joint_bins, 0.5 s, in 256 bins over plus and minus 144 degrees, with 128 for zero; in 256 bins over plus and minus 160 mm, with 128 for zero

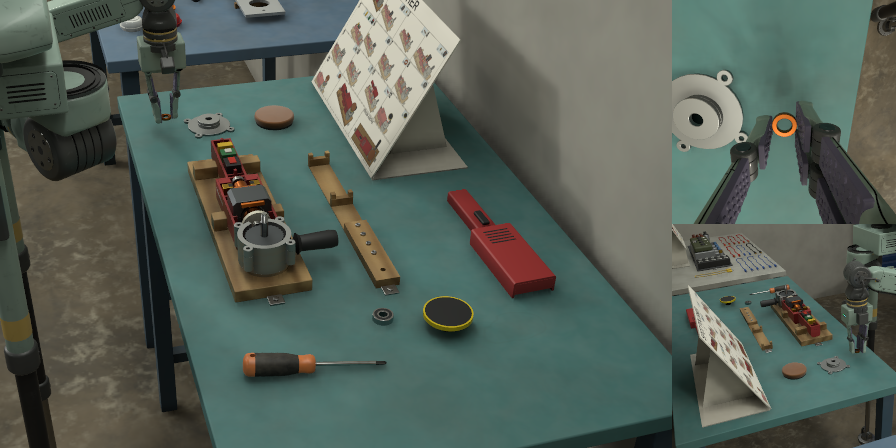R joints -119 89 69 127 78 107 81, 422 310 50, 0 0 -100, -100 1 0, 20. Torso joints 617. Base. Camera 178 -1494 974, 26 79 -55, 95 -30 3

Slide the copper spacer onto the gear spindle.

132 142 125 134 114 118 115 19 129 128 128 128
